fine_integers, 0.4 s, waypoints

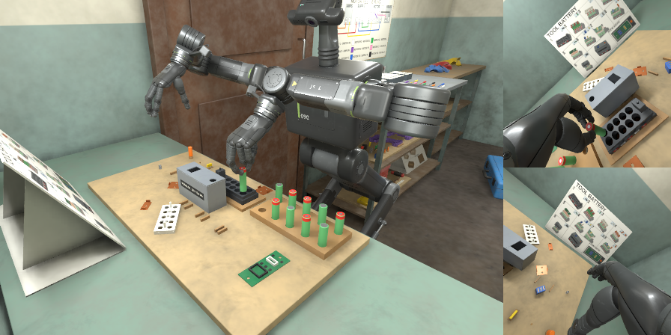R 488 -269 211, 0 0 -100, 100 0 0, 96, tips 15 -12 123, 21 106 124, 4 106 125, -13 107 122, -28 104 102. L 483 63 122, 0 1 -100, -99 14 0, 11, tips 15 -34 124, 24 -60 125, 6 -59 125, -10 -42 56, -22 -42 51. Base. Camera 952 608 468, -61 -67 -43, -74 68 -1
48781,-26911,21078,-22197,-22208,31,9600,1498,-1203,12307,2111,10564,12424,396,10632,12533,-1253,10668,12163,-2814,10436,10223,48261,6269,12191,-20575,23686,53,1061,1490,-3409,12419,2415,-6033,12532,597,-5906,12477,-1037,-4225,5577,-2196,-4188,5066,0,0,0

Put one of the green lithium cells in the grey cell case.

48777,-26901,21075,-22206,-22214,29,9600,1492,-1200,12307,2112,10562,12425,393,10631,12533,-1256,10666,12164,-2816,10434,10224,48293,6386,11950,-20609,23723,-226,0,1609,-4235,12152,2286,-5558,12366,577,-5604,12347,-1059,-4247,5562,-2138,-4147,5091,-10,-3,-2
